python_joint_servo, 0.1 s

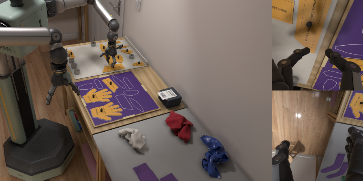R joints 138 47 -130 110 -78 28 85, 490 -301 339, -1 0 -100, 50 87 0, 126, tips 0 -75 145, 23 74 147, 0 74 147, -23 74 147. L joints 92 69 -114 104 -71 -4 -89, 441 421 84, -4 1 -100, 83 -55 -4, 34, tips 0 26 145, 23 -102 129, 0 -25 147, -23 -102 129. Torso joints 792. Base. Camera 1064 -1123 1197, -19 75 -63, 94 32 10
right.servo_j([2.403, 0.824, -2.267, 1.927, -1.355, 0.488, 1.483])
right.gripper.move(0.126)
right.move_thumb(0.000, -0.075, 0.145)
right.move_index(0.023, 0.074, 0.147)
right.move_middle(0.000, 0.074, 0.147)
right.move_ring(-0.023, 0.074, 0.147)
left.servo_j([1.610, 1.197, -1.988, 1.816, -1.235, -0.068, -1.553])
left.gripper.move(0.034)
left.move_thumb(0.000, 0.026, 0.145)
left.move_index(0.023, -0.102, 0.129)
left.move_middle(0.000, -0.025, 0.147)
left.move_ring(-0.023, -0.102, 0.129)
torso.move(0.792)
base.move(0.000, 0.000, 0.000)

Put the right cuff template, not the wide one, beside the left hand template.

right.servo_j([2.402, 0.823, -2.267, 1.927, -1.355, 0.488, 1.484])
left.servo_j([1.616, 1.333, -1.991, 1.799, -1.246, -0.079, -1.696])
